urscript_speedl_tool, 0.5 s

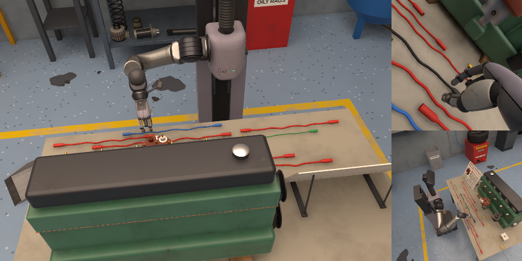R -227 1014 1009, 8 100 1, 10 0 -100, 2, tips 17 32 105, 17 65 105, 5 29 64, -11 63 102. Base. Camera 1102, -3 72 69, 100 4 0

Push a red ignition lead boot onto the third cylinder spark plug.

speedl(in_tool([-0.037, -0.013, 0.034, -0.01, 0.00, 0.00]), a=5)
rq_move(249)
set_thumb([0.000, 0.000, 0.000])
set_index([0.000, 0.000, 0.000])
set_middle([0.000, 0.000, 0.000])
set_ring([0.000, 0.000, 0.000])
set_base([0.000, 0.000, 0.000])
